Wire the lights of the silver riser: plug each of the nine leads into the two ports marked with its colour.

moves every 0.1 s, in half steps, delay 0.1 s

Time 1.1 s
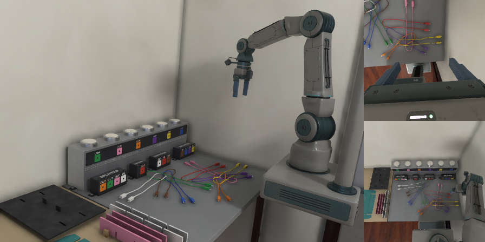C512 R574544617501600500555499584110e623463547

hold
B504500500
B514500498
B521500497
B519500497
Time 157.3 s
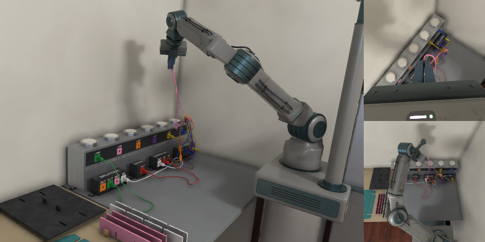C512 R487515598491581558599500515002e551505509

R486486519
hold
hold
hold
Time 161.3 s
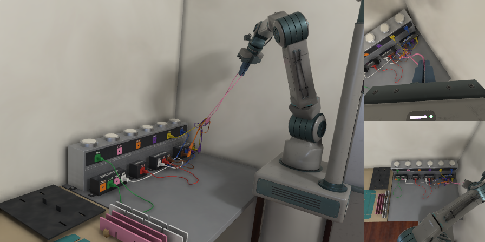C512 R576520627477587543589500547002e589472514

R518508498499498498500e506498501
hold
hold
hold
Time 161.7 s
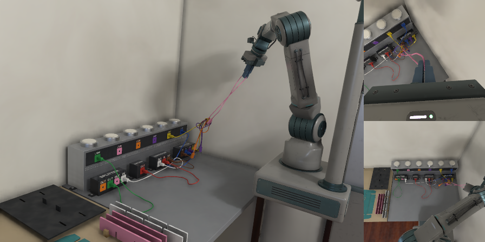C512 R579521627477588542588500548002e590472514

hold
hold
hold
hold
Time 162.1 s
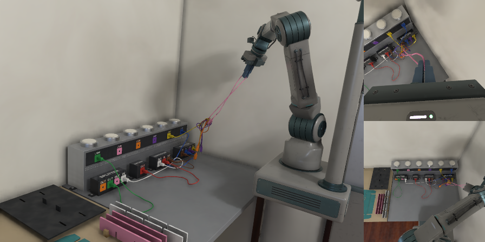C512 R579521627477588542588500548002e590472514

hold
hold
hold
hold
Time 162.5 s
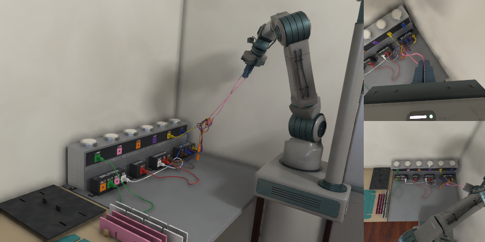C512 R579521627477588542588500548002e590472514

hold
hold
hold
hold
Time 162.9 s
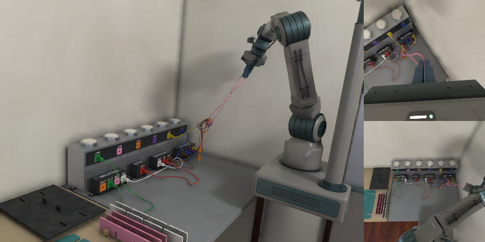C512 R579521627477588542588500548002e590472514

R502496499
R502492499
R503488498
R503488498
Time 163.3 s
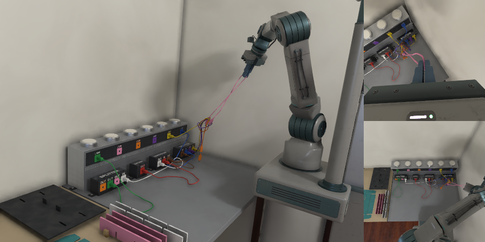C512 R579520626477588542588500548002e590472514

R503486498
R503486498
R504486499
R504486499
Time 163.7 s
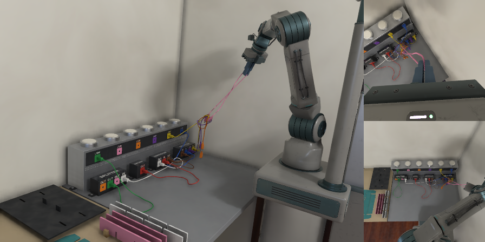C512 R579518626477588542588500548002e590472514

R506486498501502502500
R506486498
R506486498
R503502501
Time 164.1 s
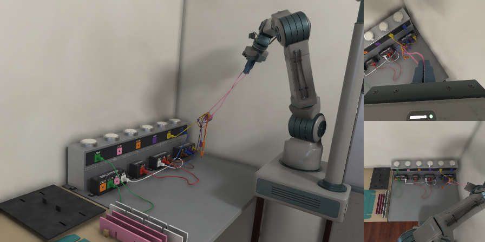C512 R579516626477587543588501547002e590472513

hold
hold
R503496498
hold
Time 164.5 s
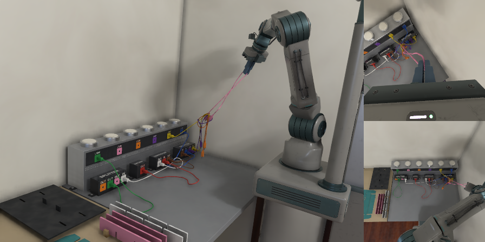C512 R579517626477587543588500547002e590472514

hold
hold
hold
hold
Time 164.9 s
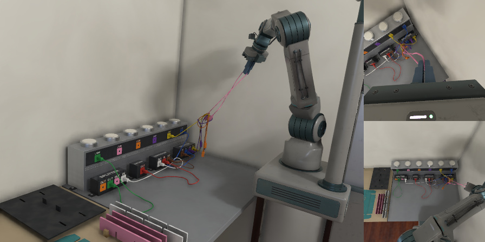C512 R579517626477587543588500547002e590472513

hold
hold
R511508498501504497500
R518520495501512497500
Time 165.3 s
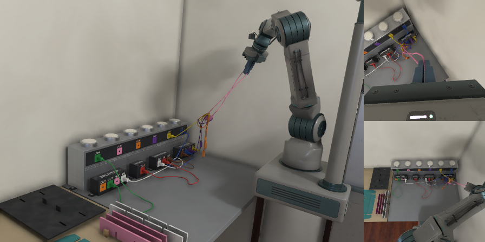C512 R580517626477587543588500547002e590472513

R529540490498524497500
R539556486496532498500
R544568483494536499500
R546572483494540499500
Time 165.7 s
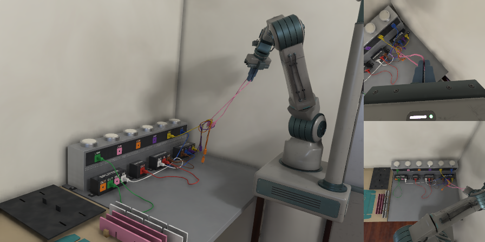C512 R586526624486588545595500530002e584475511

R544576483493542497500
R539578486492542498500
R533580488490542500500
R528584488488542501500
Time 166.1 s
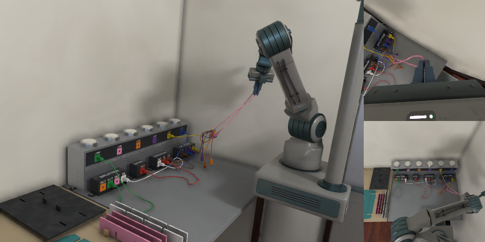C512 R595543620500591542600500500002e574481510

R527586489488544501500
R524586489489544502500
R520580491489542502500
R519574492489538505500
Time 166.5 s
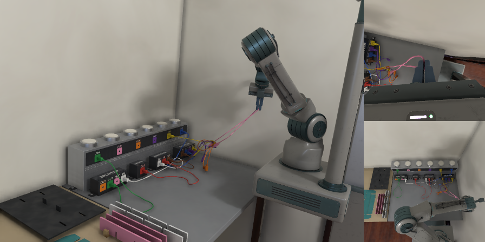C512 R600561618511594533595500469002e564487517

R514556493492528503500
R511536495495518503500
R505516497
hold
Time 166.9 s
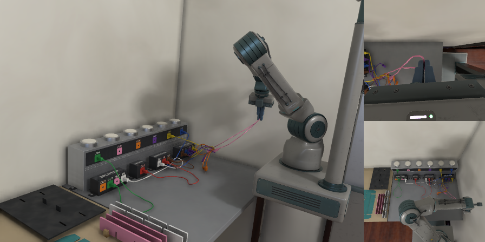C512 R603571617515595526588500452002e559490525

R500498500500500500500
hold
hold
R500510500500504500500
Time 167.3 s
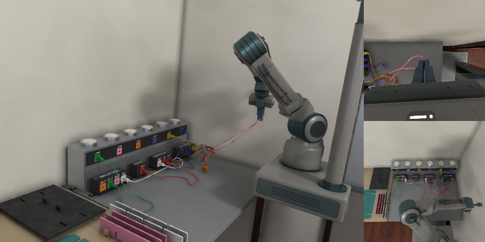C512 R603571617515595526588500452002e559490525

R501524497500508500500
R507542496498514501500
R513558494497518502500
R515568494497522502500e481514544
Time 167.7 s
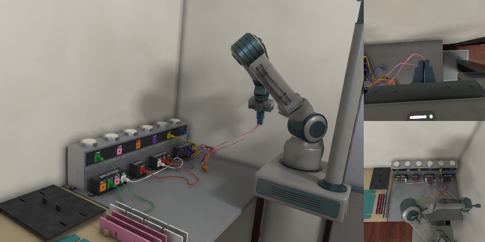C512 R604578616516596524584500445002e558491527

R517572496497522502500e480518550
R517574493497522502500e484518554
R517572493498522504500e485518556
R513570494499522503500
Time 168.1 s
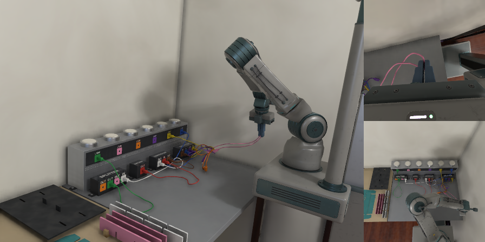C512 R607593615518597519574500433002e554495538

R509570496498520501500
R507568496498518501500
R504566495501516502500
R503566493501514502500
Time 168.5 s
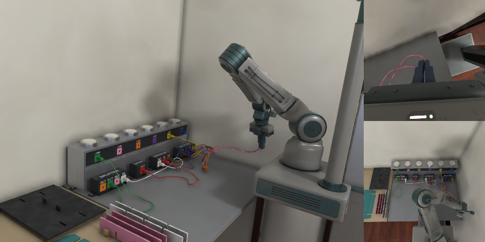C512 R609608614519597516563500423002e551500549

R503566493500514500500e478546542
R502564496500514500500
R501558497500510500500
R499550498500506500500
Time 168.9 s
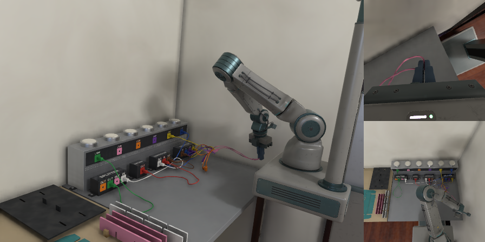C512 R610622612521597514555500417002e547509558

R500546500
R498542501
R498540501
R496538501
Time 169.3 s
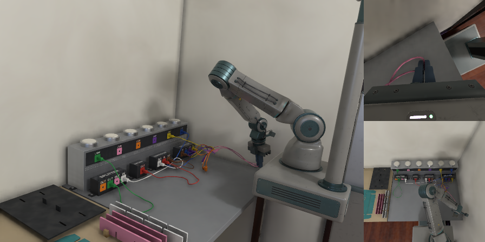C512 R610632612521597513554500416002e544517564

R497534499
R498526501
R500516500500500500522
R500508500
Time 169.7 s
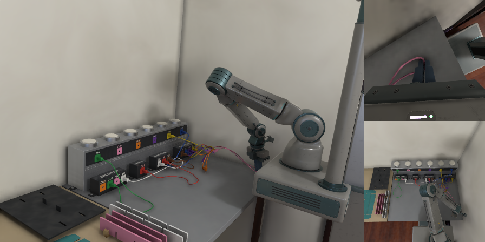C512 R609638613521597513554500416002e541524566

hold
hold
R500498500
R500492500
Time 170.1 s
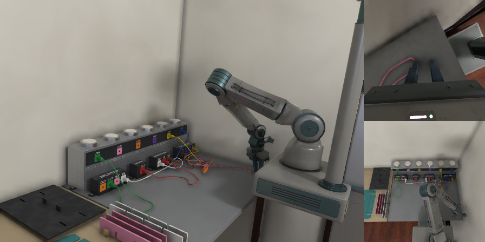C512 R609639612521597513554500416024e541525567

R500482500
R497466499500498500500e508468483
R496452498500494500500e511456473
R492446496500488500500
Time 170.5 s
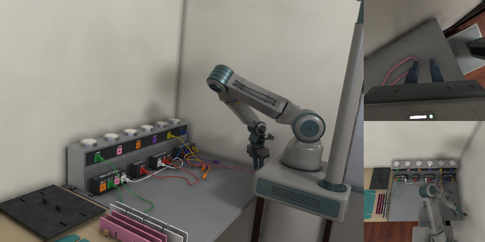C512 R609634612521597514555500416024e542521565

R489446498500482500500
R487458499500482500500
R490472500500486500500
R494488499
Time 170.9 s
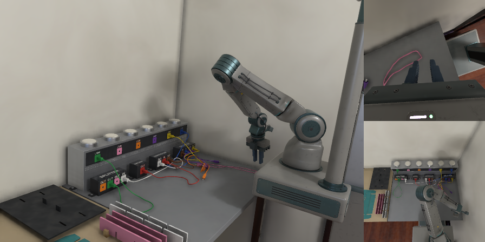C512 R606624612519597516564500423024e545510558

hold
R500500500
hold
R498500501
R487496502498498501500
R468492502497496502500
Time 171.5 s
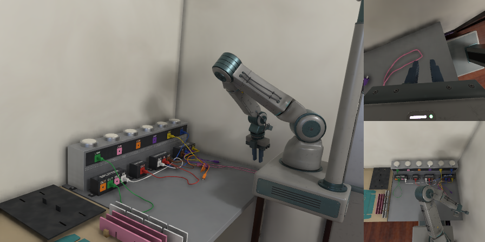C512 R606623612519597516565500424024e546509556

R441484506494492506500e501488466
R418478507493488507500
R404474507491488508500
R399476508490488510500
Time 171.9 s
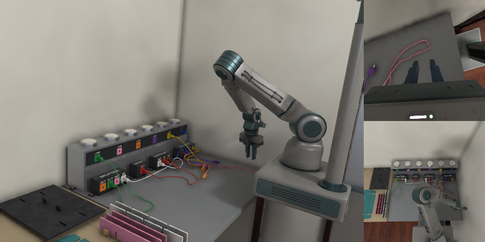C512 R595620613515598514569500428024e546506550

R399480508490486510500e500496471
R399484508491486511500e496502476
R401496504490488510500
R406508503488490511500
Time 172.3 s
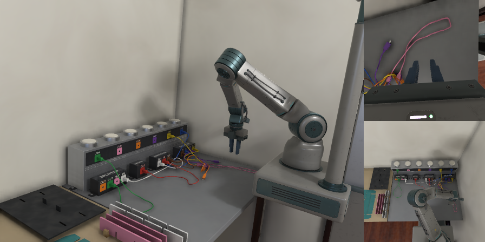C512 R573615615507599508576500435024e546505543

R407516502488490511500
R409518501486490512500
R413518501488490511500e488522518
R421516501490490510500e487526516
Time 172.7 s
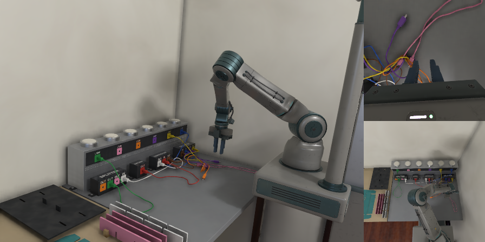C512 R554618615500600499580500441024e545508545

R440514500490492507500
R461508500493496504500
R481504501498498504500
hold
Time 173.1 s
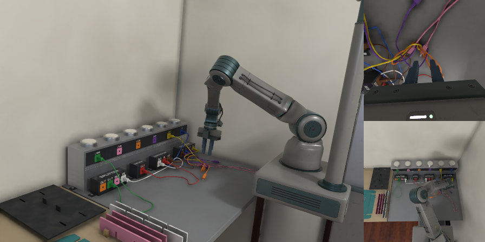C512 R541621616496600492584499445024e543512548

hold
hold
R506502508502500499500
R512508521503500498500
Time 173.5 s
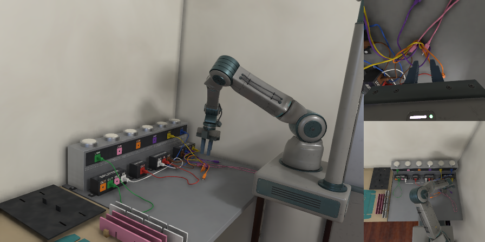C512 R540621616495600492584500445024e543512548

R520516540507500496500
R524522554510500493500
R524528556513500491500
R522534550513500491500e483544518
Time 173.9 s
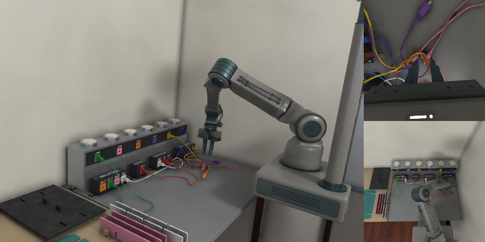C512 R543624623498600496584500445024e542515553

R517536539512500492500
R513534530510500493500
R508524519508500497500
R505516511504500499500
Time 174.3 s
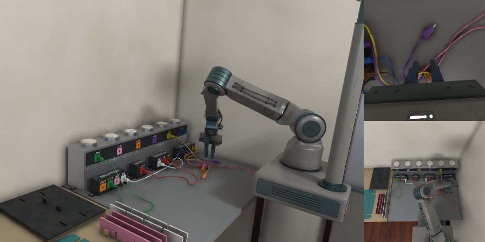C512 R547631632504600505584499445024e539524556

R503508505502500499500
hold
hold
hold
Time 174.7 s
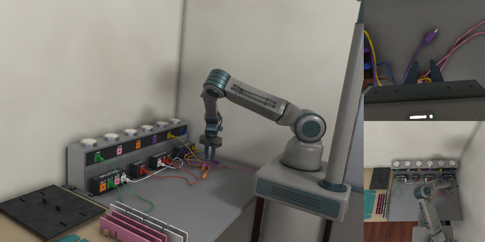C512 R548634633504600506584500446024e538525557

hold
R495490496500510500500
R487478492498520501500
R477468484497536502500
R469466480496552505500e497496471
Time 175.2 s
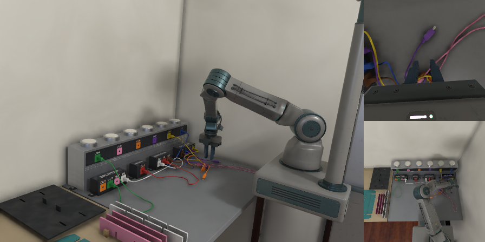C512 R546632632505600506580500440024e538525556

R462474475496560505500e493506468
R457488471496564505500e491514472
R455498473496564505500e492512474
R459502475496558505500e493512478
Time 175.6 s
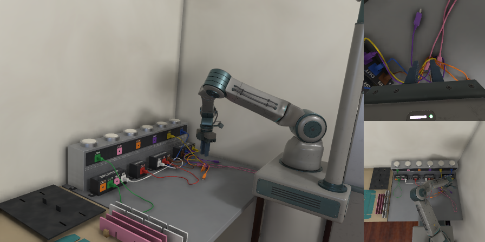C512 R539626627503600502549500413024e537525549

R469500480498544504500e495510482
R481500489499530503500
R491500494
R497500499500504500500
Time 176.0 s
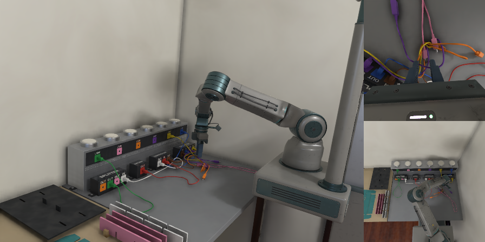C512 R532627623500600500517500402024e536527545

R500500500
hold
hold
hold
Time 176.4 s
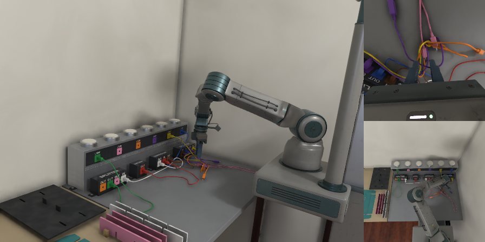C512 R532627623501600500515500401024e536527545

hold
R500500500500500500493
R502502499
R506502498498502501483
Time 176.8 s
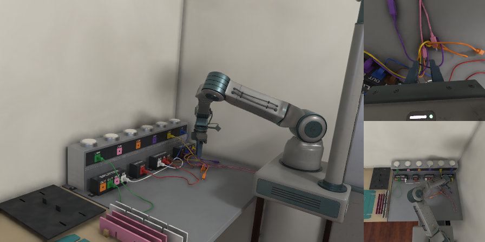C512 R532627623500600500515500401024e536527545

R509504499
R509504499500502500495
R508506497
R506508498500502500500
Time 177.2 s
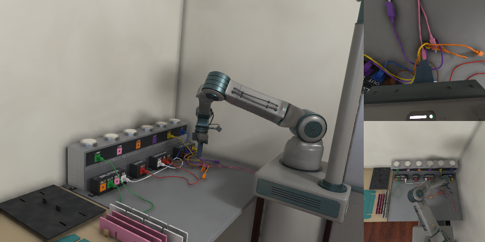C512 R533627623500600500514500401000e536527545

R504510499
R503512501
R500512500
R500512500
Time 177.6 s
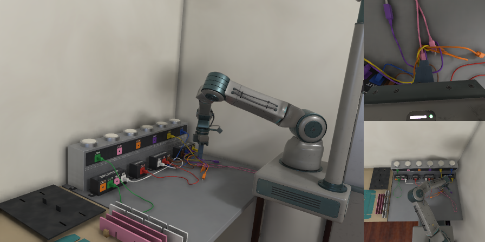C512 R534629622500600500513500401000e536528546

R497510499
R497510499
R496510501
R496508501
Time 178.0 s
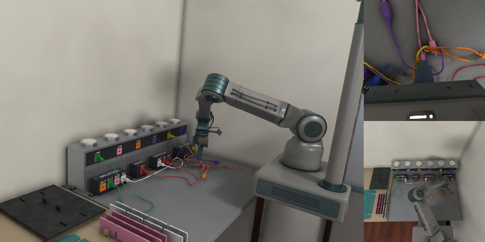C512 R534632622500600500514500401000e535529546

R495508503
R496508505
R499508506
R501508504
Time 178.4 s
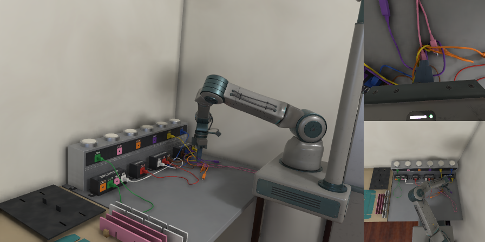C512 R533634623500600500513500401000e535530547

R499508503
R499510503
R500510500
R500506500
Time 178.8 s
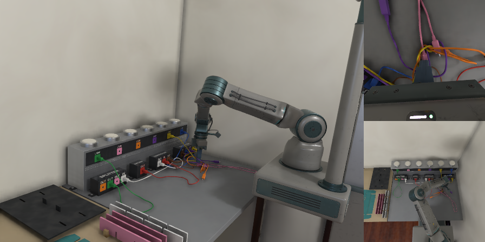C512 R533635624500600500513500401000e535532548

R500504500
hold
hold
hold
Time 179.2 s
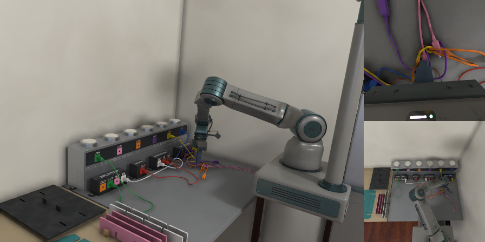C512 R533636624500600500514500401000e535532548

R502500499500500500510
R501500497500500500514
hold
R501500497500500500505
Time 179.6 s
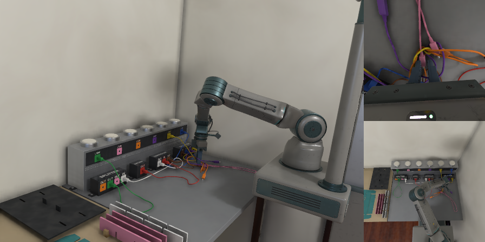C512 R533636623500600500514500401014e535532548

Re498506497
hold
R500502500
hold
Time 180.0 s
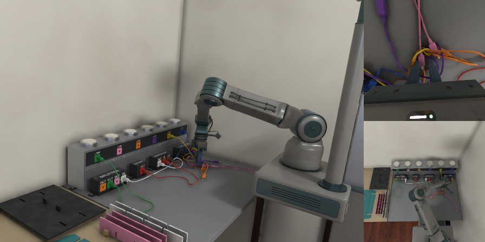C512 R533636623500600500513500401019e534533548

R500500500
hold
hold
hold
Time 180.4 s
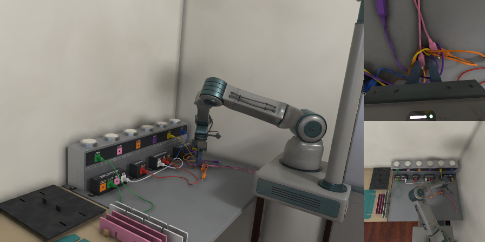C512 R533637623500600500513500401019e534533548

hold
R500498500
R499496503500500500503
R499496506500500500503
R499498506
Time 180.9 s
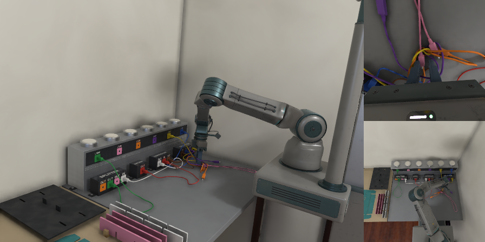C512 R533636623500600500514500401021e534533548

R499500506
R499504506
R501508504
R501510502
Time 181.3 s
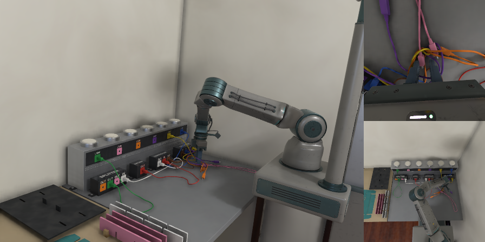C512 R533636624500600500514500401021e534533549

R500510500
R500510500
R500508500
R500500500
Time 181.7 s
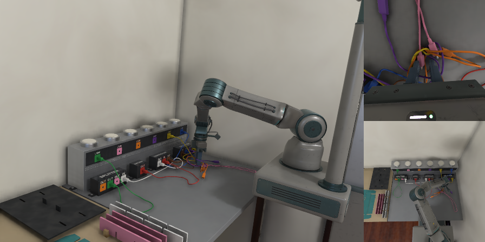C512 R533638625500600500513500401021e534534549

hold
hold
hold
hold
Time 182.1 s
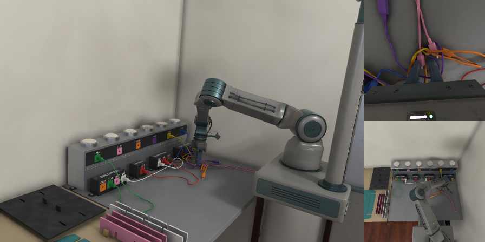C512 R532638625500600500514500401021e534534549

hold
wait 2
R499502503
R499504506
R499506506
